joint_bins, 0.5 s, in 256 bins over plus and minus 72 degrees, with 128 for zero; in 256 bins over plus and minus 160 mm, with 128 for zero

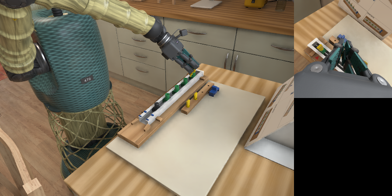R joints 132 0 72 118 70 49 96, 537 340 144, 54 45 -71, 64 -77 0, 5. Torso joints 448. Base. Camera 1089 -270 587, -67 45 -59, 60 79 -8

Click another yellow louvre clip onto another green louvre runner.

134 118 130 125 140 151 156 0 128 128 128 128
